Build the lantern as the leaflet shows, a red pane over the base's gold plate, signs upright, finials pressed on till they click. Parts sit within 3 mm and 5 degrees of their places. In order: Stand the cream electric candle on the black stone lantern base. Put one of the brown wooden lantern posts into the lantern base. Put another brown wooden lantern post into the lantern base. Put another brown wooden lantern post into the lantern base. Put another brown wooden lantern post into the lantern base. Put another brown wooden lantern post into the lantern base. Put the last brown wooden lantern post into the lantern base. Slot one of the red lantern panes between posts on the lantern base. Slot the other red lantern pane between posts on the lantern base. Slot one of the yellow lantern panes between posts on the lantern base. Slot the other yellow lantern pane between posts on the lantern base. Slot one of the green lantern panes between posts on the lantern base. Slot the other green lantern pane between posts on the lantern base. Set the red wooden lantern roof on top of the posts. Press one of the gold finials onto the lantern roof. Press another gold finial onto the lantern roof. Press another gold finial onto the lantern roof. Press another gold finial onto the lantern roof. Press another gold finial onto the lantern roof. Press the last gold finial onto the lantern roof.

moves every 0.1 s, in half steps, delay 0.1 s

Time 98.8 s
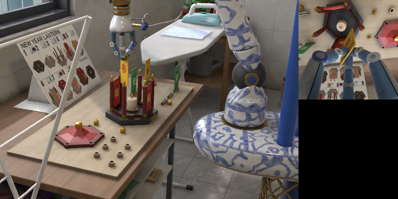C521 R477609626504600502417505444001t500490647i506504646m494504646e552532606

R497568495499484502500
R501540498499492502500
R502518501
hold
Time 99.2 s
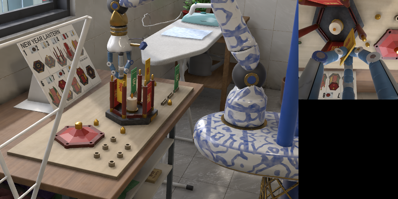C521 R476621625504600502423504436001t500490647i506504646m494504646e550533607

hold
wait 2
R496502499
R493506496
R491506494
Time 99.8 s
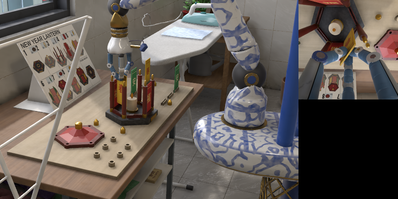C521 R476622625503600502423504436001t500490647i506504646m494504646e549534607

R493506494
R493506494499500502500
R493508494
R493506494
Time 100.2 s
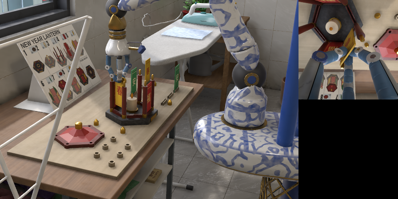C521 R474624624503600502423503436001t500490647i506504646m494504646e548534606

R493506494
R495508497
R499510498
R500512500
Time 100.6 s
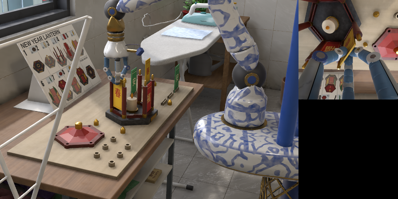C521 R473625623503600502423503436001t500490647i506504646m494504646e547535606

R500512500
R500512500
R500510500
R500510500
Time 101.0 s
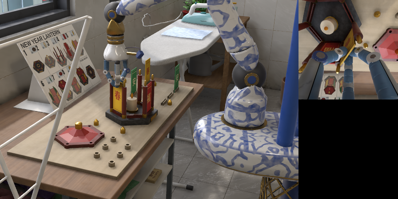C521 R473628623503600502423503436001t500490647i506504646m494504646e546535606

R498512499
R499512498
R501510498
R502506501
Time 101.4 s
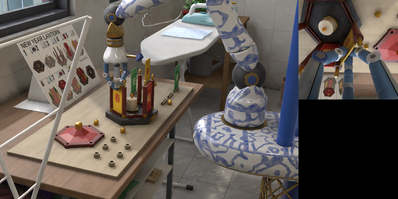C521 R472630622503600502423503436001t500490647i506504646m494504646e545536606

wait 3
Rt500504498i496497497m504497497
Rt500501500i499500500m501500500
Rt500499500i501500500m499500500
Rt500498500i501501500m498501500
Rt500498500i502501500m498501500
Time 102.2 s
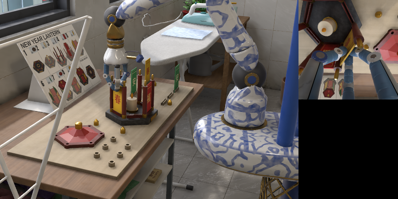C521 R473631623503600502423503436004t500488647i507505647m493505647e545536606

Rt500497500i503501500m497501500
Rt500494500i508504500m493503500
Rt500496500i507503500
hold
